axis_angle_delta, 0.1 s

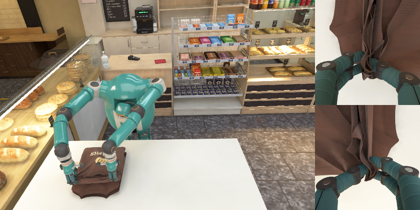R 613 -251 920, 1 3 -100, 100 9 1, 0, tips 0 -6 142, 12 10 145, -12 9 145. L 592 -26 915, 0 -3 -100, -100 -9 0, 3, tips 0 9 143, 12 -10 145, -12 -12 145. Base. Camera 1392 289 1910, -84 -4 -54, -1 100 -5

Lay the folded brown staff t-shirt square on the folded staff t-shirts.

right position: 0.1 0.0 0.0; rotation: -0.81 -0.56 -0.17 0.2; thumb: 0.0 1.9 -1.1; index: 0.0 -1.7 -0.8; middle: 0.0 -1.6 -0.8
left position: 0.0 0.2 0.0; rotation: 0.66 -0.70 0.28 0.4; gripper: 0.0; thumb: 0.0 -2.1 -1.2; index: 0.0 1.8 -0.9; middle: 0.0 1.8 -0.8
base: 0.0 0.0 0.0
